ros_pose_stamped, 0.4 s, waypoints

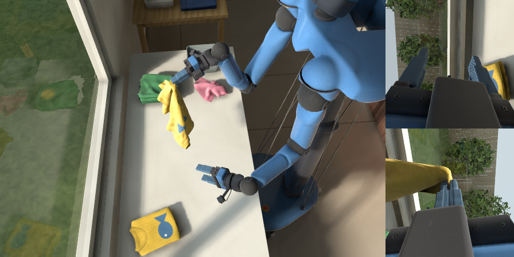R 579 0 614, 88 37 -31, 29 11 95, 3. L 488 284 325, 82 -48 -31, -27 15 -95, 70. Base. Camera 496 971 1676, 1 -56 -83, -100 4 -5
right_pose: {position: {x: 0.5793, y: 0.0001, z: 0.6136}, orientation: {x: 0.450, y: 0.672, z: 0.489, w: 0.325}}
right_gripper: {position: 0.0031}
left_pose: {position: {x: 0.4882, y: 0.2836, z: 0.3250}, orientation: {x: -0.403, y: 0.701, z: -0.510, w: 0.293}}
left_gripper: {position: 0.0702}
base: {forward: 0.0000, left: 0.0000, turn_left: 0.000}

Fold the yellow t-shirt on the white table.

right_pose: {position: {x: 0.5794, y: 0.0041, z: 0.6137}, orientation: {x: 0.450, y: 0.672, z: 0.489, w: 0.326}}
right_gripper: {position: 0.0000}
left_pose: {position: {x: 0.4883, y: 0.2865, z: 0.3242}, orientation: {x: -0.403, y: 0.700, z: -0.512, w: 0.292}}
base: {forward: -0.0010, left: -0.0173, turn_left: 0.000}
